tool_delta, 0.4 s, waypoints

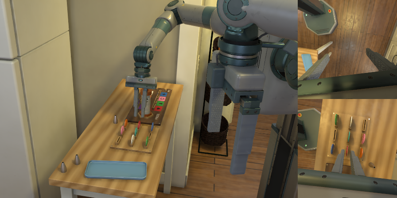R -23 663 1258, -4 97 -25, -98 1 19, 20. L 153 334 519, 0 100 0, 11 0 -99, 128. Base. Camera 1548, 1 42 91, 100 -3 0

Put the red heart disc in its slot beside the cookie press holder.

R492499534500501500500 L501500500500500500500 B500500500
